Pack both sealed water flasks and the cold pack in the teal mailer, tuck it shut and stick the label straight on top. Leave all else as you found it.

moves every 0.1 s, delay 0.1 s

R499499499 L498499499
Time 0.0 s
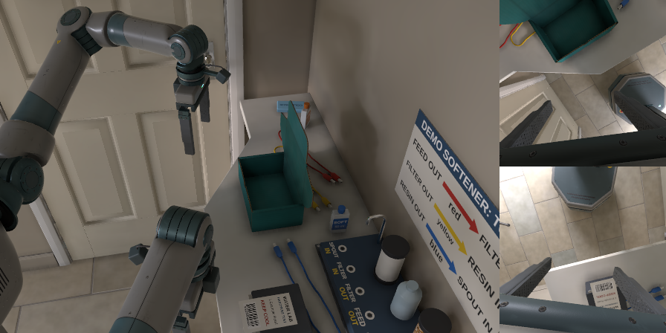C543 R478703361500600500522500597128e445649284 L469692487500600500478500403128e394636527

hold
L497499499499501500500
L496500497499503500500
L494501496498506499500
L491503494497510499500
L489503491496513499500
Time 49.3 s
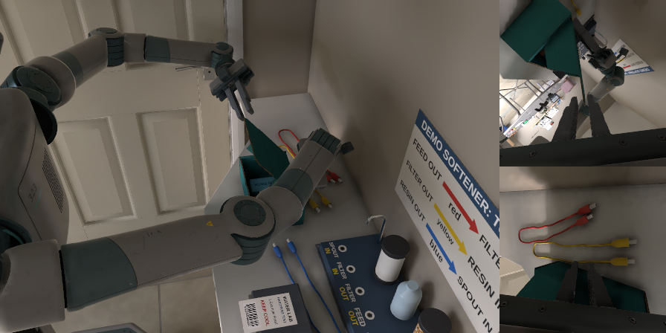C543 R540732484492588546516547413020e499661381 L501687503528514405577438514020e398663555

R495498498501500501540 L504500484500501500500e507513495
R493498498501500500538 L506500477e508520493
R493499497 L506499474e507523492
R494499497 L505499473e505521493
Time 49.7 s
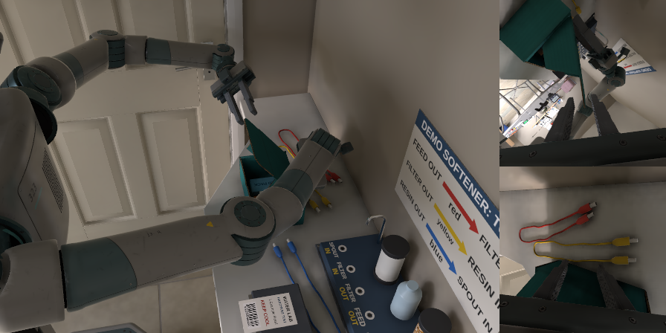C543 R539732483491588546516547413072e499661380 L502687499528514405577438514035e399667554

R494498498 L503499474e504519493
R495498498 L502499481e504514495
Le503509496
R498499498
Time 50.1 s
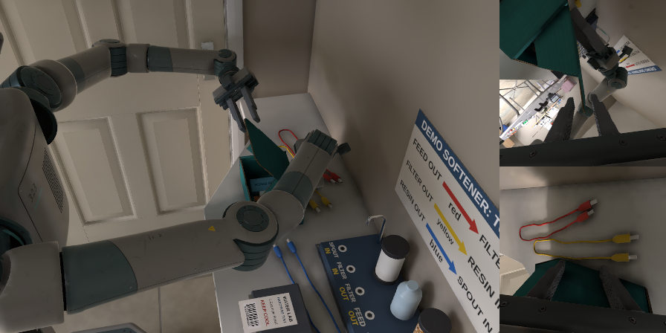C543 R538732483492588547516547413072e500661378 L504687492528514405577438514035e400671553

hold
hold
hold
L499498499500500500465
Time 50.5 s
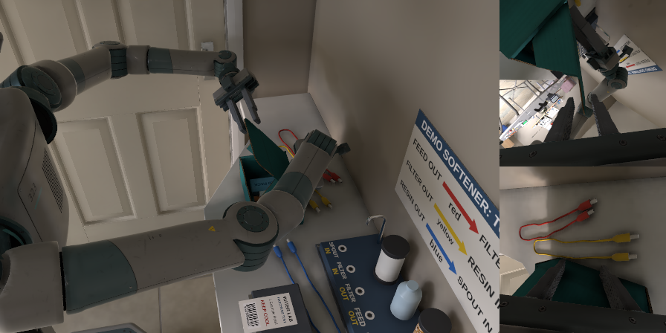C543 R537732483492588547516547413072e500661378 L504687491528513405577438514035e400672552

hold
hold
hold
L499499499500500498500
L497500498501500493500e498510497
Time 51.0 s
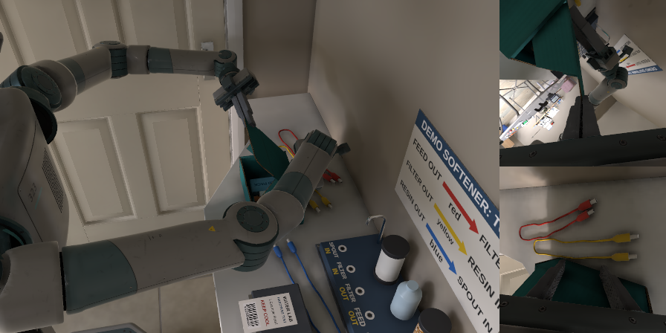C543 R537732483492588547516547413072e500661378 L504687491527514405577438513002e400672552

L495502498503500486500e494519494
L493505497504500477500e490529490
L492508497505500470500e488539485
L492510498506500465500e488544482
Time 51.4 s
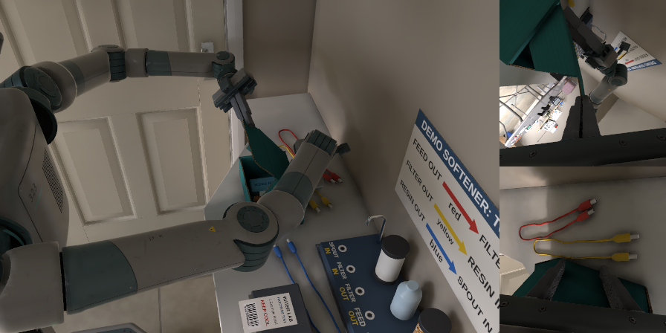C543 R537732483491588547516547413072e500661378 L503688491529513405570429512002e398675551

L493511498506500463500
L494512498507500462500
L496513498507500461500
L497513498507500461500
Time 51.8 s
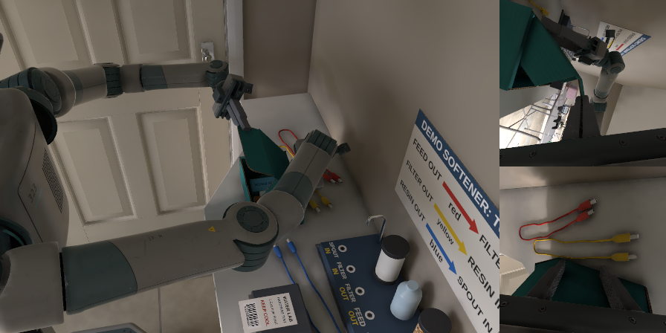C543 R537732483492588546516547413072e500661378 L501692491533507406539408507002e393687547

L498513498507500461500
L500514498507499462500
L501514498507499462500
L503514499506499461500e513531474
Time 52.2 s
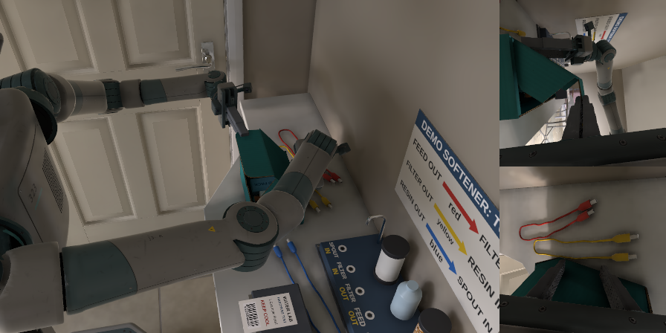C543 R537732483492588547516547413072e500661378 L500696491534500406499400499002e393698540

L504513499506499462500
L506513499506499462500
L507512499506499463500
L507510499506499466500
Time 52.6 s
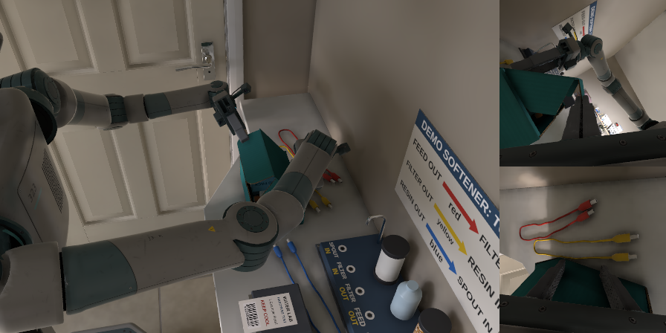C543 R537732483492588547516547413072e500661378 L501701491532493406459409493002e396707533

L506507499504499473500
L503502498502499488500
L499497498499500504500
L495492497496500518500
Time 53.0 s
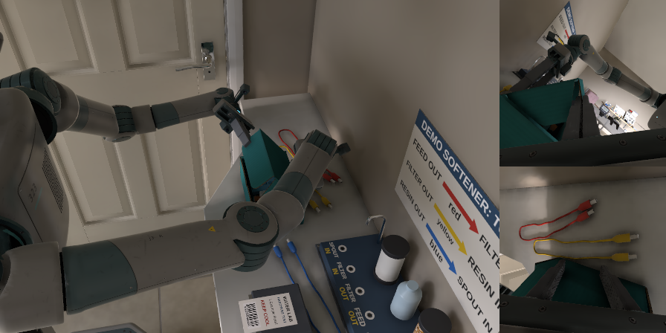C543 R537732483492588547516547413072e500661378 L503704491530489405434426488002e402712527

L493489497494500528500
L493487497494500533500e483479522
L493485498493500536500
L494485498493500536500
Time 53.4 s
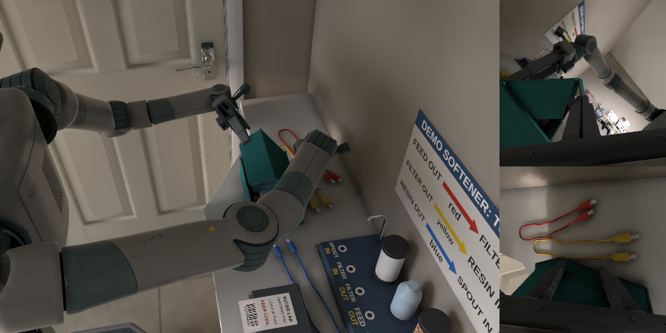C543 R537732483491588547516547413073e500661378 L501701491533493406458409492002e396706533

L496485498493500536500
L497486499494500532500
L498488499495500527500
L499491499497500518500
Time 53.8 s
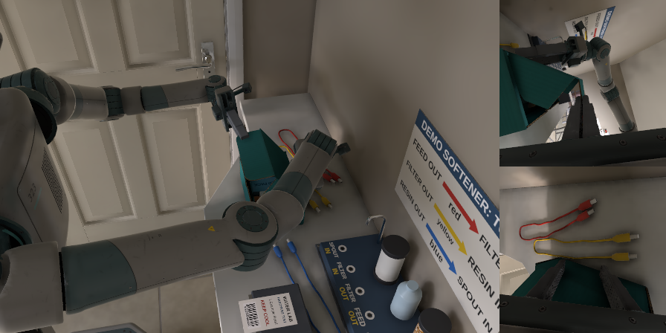C543 R537732483491588547516547413073e500661378 L500697490534499406491400498002e393700538

hold
hold
hold
hold
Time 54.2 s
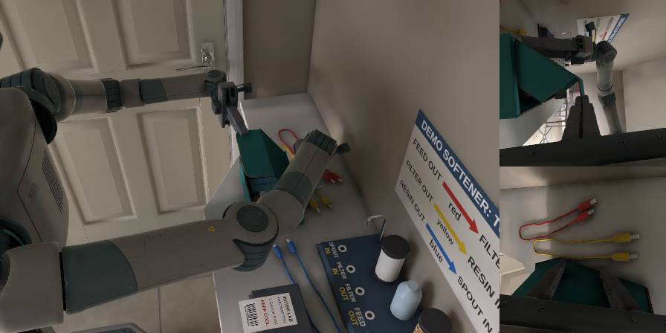C543 R537732483491588546516547413072e500661378 L500695490534502406507400501002e393696541

L499499499
L499499499500500500512
hold
hold
hold
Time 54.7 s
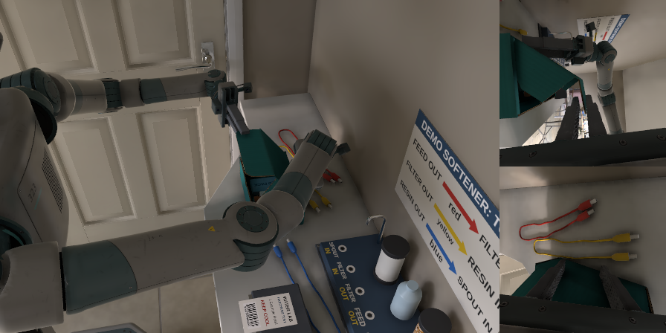C543 R537732483492588547516547413072e500661378 L500695490534502406507400501014e393696541

L499499501
L496499512
L494498524500499499500
L493496532505499496500
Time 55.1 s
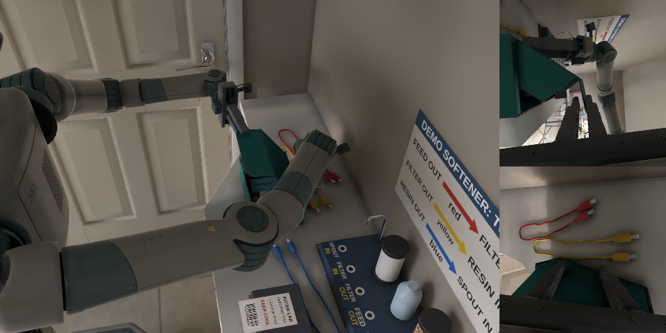C543 R537732483492588547516547413072e500661378 L500695491534502406507400501014e393696541

L494493531512500492500e501481512
L498489521522501487500e503473516
L501486510530502482500e504469517
L503484502535504479500e506467517
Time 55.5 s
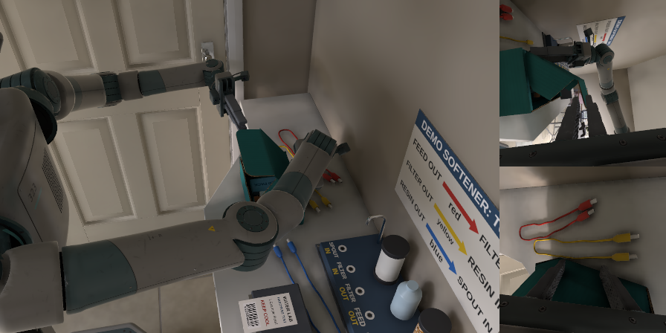C543 R537732483492588547516547413072e500661378 L499694501535509407500400491014e392691545

L504483498538506478500
L505483497539509479500
L505484496539511479500
L505487494538513480500
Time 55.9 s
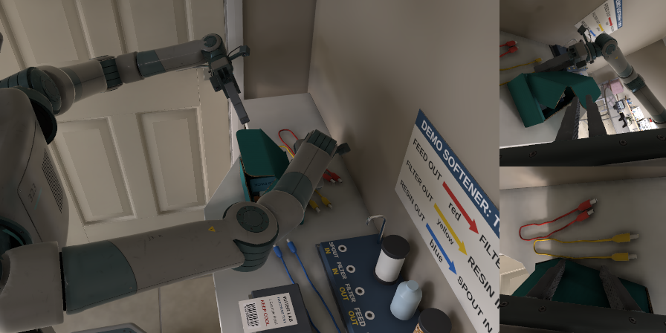C543 R537732483492588547516547413072e500661378 L500689501535536413477414455014e393681550

L505489491538515481500
L506491488538517483500
L506493486538519485500
L507494484537521486500
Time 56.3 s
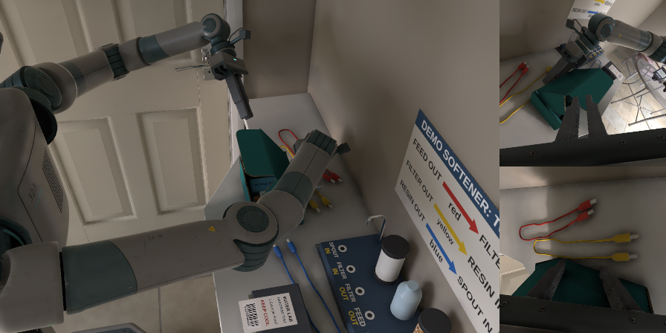C543 R537732483492588547516547413072e500661378 L502686499533562429452445431014e400673552

L507496482537522488500
L508497480537524490500
L508498479537525491500
L508498477536526494500
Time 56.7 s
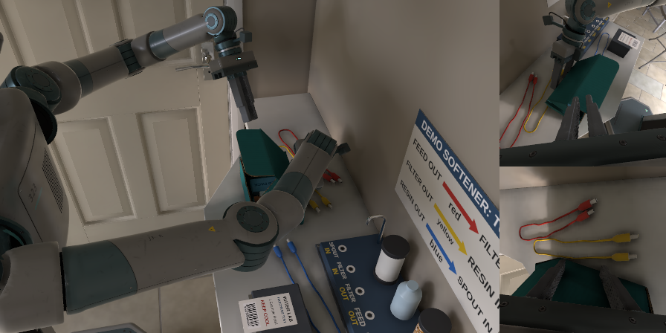C543 R537732483491588547516547413072e500661378 L504685494528582451430482430014e414669550

L508499475535527496500e558475482
L508499474535528498500e557461483
L508499474534529500500e554451483
L507500477530526502500e548452482
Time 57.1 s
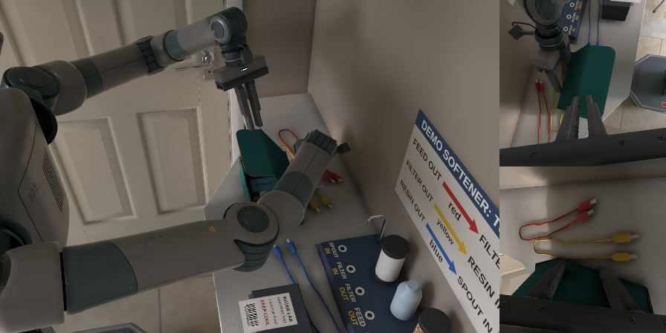C543 R537732483491588547516547413072e500661378 L507685487523595478413510452014e432663545

L505499481524522503500e539457483
L503499488516514502500e525469488
hold
L499499497
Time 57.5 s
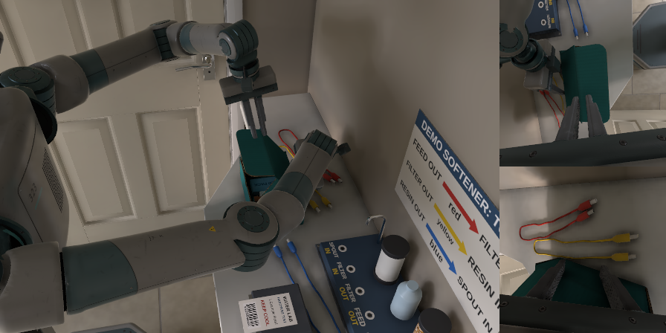C543 R537732483491588547516547413072e500661378 L510686480518598501404518480014e445649540

hold
hold
hold
L499499498500500500540
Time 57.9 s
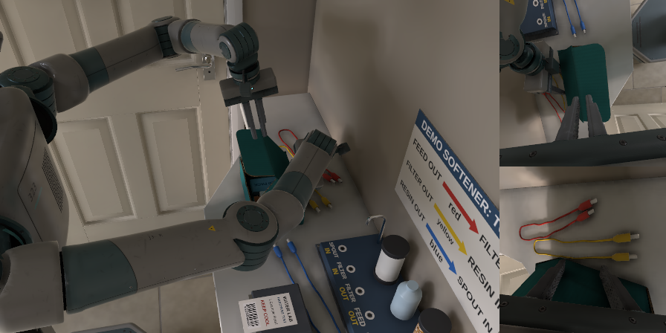C543 R537732483492588546516547413072e500661378 L510686480518598503403518483014e446647539

L499499498500500500540
L499499499500500500527
hold
hold
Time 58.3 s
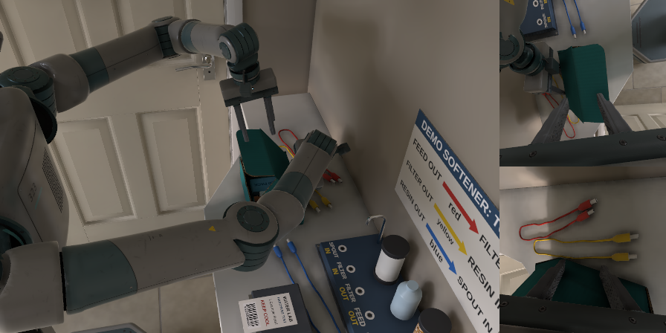C543 R537732483492588547516547413072e500661378 L510686480518598503403518483058e446647539

L499503498e500500500
L498508498500501501500e498498502
L498514498e496495504
L498518498500500500500
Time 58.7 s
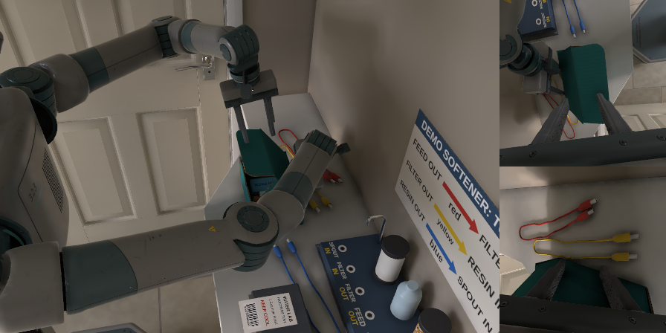C543 R537732483492588547516547413072e500661378 L509687480517598503403518483058e446647539

L496519498500500498500
L494519498501500496500
L491519497501500495500
L490518497501500494500
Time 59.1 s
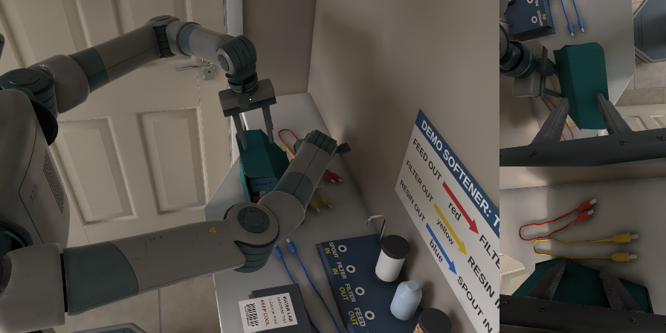C543 R537732483491588547516547413072e500661378 L509694480519598503403520483058e444647541

L490519497501500494500
L493520498501500494500
L496520498501500495500
L499521499501500496500
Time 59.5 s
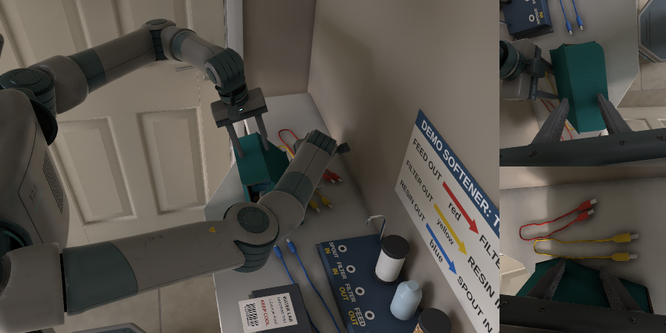C543 R537732483492588547516547413072e500661378 L506700479526597504405526483058e440651543

L503520499501500497500
L506520500
L511517501
L514516501
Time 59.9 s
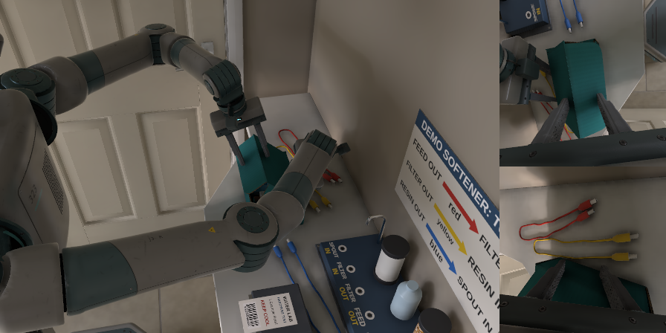C543 R537732483492588547516547413072e500661378 L507707479528596505406529484059e438655543

L515513502
L513510501
L509506501
hold
